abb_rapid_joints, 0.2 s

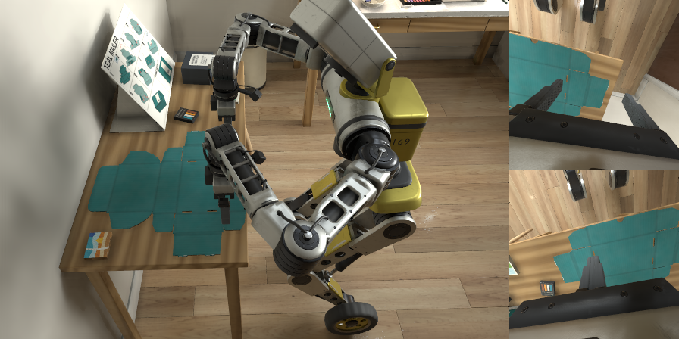R joints 97 31 -83 110 99 -98 81, 383 -81 154, 0 0 -100, 2 100 0, 0. L joints 97 51 -82 114 99 -100 63, 393 195 156, 0 0 -100, 3 100 0, 110. Torso joints 290. Base. Camera 357 860 985, -4 -68 -73, -100 6 0
T_ROB_R: MoveAbsJ [96.8,30.9,-82.6,109.7,99.2,-98.0,81.3], vmax, fine, tool0;
T_ROB_R: g_MoveTo 0.0;
T_ROB_L: MoveAbsJ [96.7,51.0,-82.1,114.2,99.0,-100.3,62.8], vmax, fine, tool0;
T_ROB_L: g_MoveTo 110.0;
Set_torso [290.4];
Set_base [0.0,0.0,0.0];

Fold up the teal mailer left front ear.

T_ROB_R: MoveAbsJ [96.7,30.8,-82.5,109.8,99.1,-98.1,81.4], vmax, fine, tool0;
T_ROB_R: g_MoveTo 0.5;
T_ROB_L: MoveAbsJ [96.4,51.0,-81.7,114.2,98.8,-100.4,62.8], vmax, fine, tool0;
Set_torso [263.6];
Set_base [-0.1,0.0,0.0];
